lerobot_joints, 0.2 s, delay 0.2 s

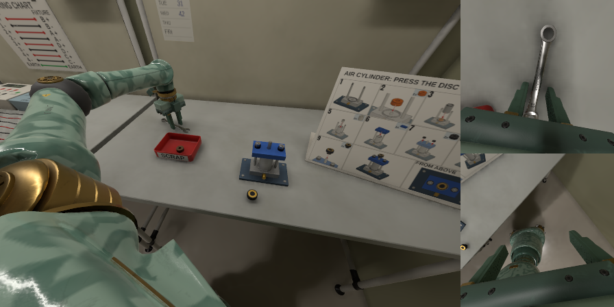R joints 146 45 -102 100 -104 129 -171, 464 -227 263, 0 0 -100, 0 -100 0, 110. L joints 119 81 -112 71 126 -102 117, 459 626 13, 1 0 -100, 100 10 1, 32. Torso joints 217. Base. Head 42 44. Camera 182 55 394, 54 48 -69, 67 -75 0
{"right_j1.pos": 146.0, "right_j2.pos": 45.0, "right_j3.pos": -102.0, "right_j4.pos": 100.0, "right_j5.pos": -104.0, "right_j6.pos": 129.4, "right_j7.pos": -170.9, "right_grip.pos": 100, "left_j1.pos": 119.5, "left_j2.pos": 81.2, "left_j3.pos": -111.6, "left_j4.pos": 71.5, "left_j5.pos": 126.0, "left_j6.pos": -101.8, "left_j7.pos": 116.9, "left_grip.pos": 29, "t1.pos": 217.4, "forward.pos": 0.0, "left.pos": 0.0, "turn_left.pos": 0.0, "pan.pos": 41.7, "tilt.pos": 43.8}

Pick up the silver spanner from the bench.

{"right_j1.pos": 146.0, "right_j2.pos": 45.0, "right_j3.pos": -102.0, "right_j4.pos": 100.0, "right_j5.pos": -104.0, "right_j6.pos": 129.4, "right_j7.pos": -171.0, "right_grip.pos": 100, "left_j1.pos": 119.5, "left_j2.pos": 81.2, "left_j3.pos": -111.6, "left_j4.pos": 71.6, "left_j5.pos": 126.0, "left_j6.pos": -102.0, "left_j7.pos": 117.1, "left_grip.pos": 0, "t1.pos": 217.4, "forward.pos": -0.2, "left.pos": 0.0, "turn_left.pos": 0.0, "pan.pos": 41.7, "tilt.pos": 43.8}
